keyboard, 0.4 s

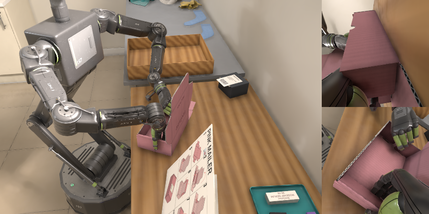R -37 826 783, -9 97 -23, 34 25 91, 31, tips 15 22 124, 21 68 125, 4 69 124, -12 69 121, -27 71 109. L 61 823 970, 79 50 -36, 31 18 93, 0, tips 15 -37 105, 19 -51 108, 6 -46 62, -10 -43 56, -22 -42 51. Base. Camera 1639, -2 62 78, 100 3 0

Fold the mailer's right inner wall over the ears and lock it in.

R> a1 s2 i1 x23 thumb 2 15 -8 index -1 -11 -4 middle 1 -8 -2 ring 0 -5 0 little 0 -5 0
